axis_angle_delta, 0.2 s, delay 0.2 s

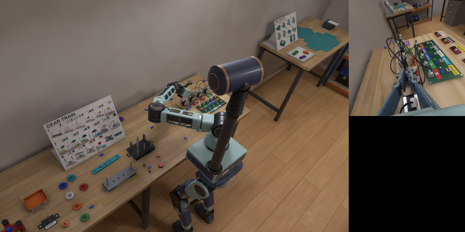R 515 -302 93, 3 -78 -62, -100 -3 -1, 8. Base. Camera -479 892 1384, 49 -51 -71, -65 -76 9

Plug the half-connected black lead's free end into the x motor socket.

position: 0.0 0.0 0.1; gripper: 1.8
base: 0.0 0.0 0.0
